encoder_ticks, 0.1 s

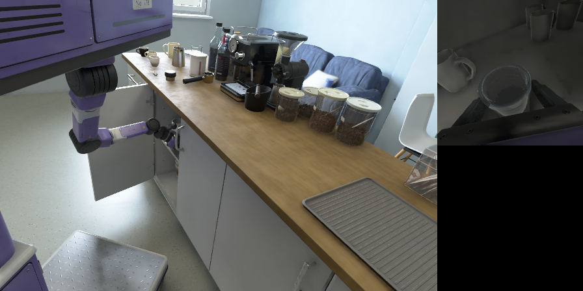R joints -65 31 96 91 -73 -45 54, 817 -194 532, 35 -76 -55, -91 -42 0, 92. Torso joints 234. Camera -426 -562 1356, 84 15 -51, 24 -96 12
1309,2397,3139,3078,1214,1538,2666,92,234

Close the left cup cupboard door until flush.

1296,2399,3144,3087,1213,1531,2666,92,234
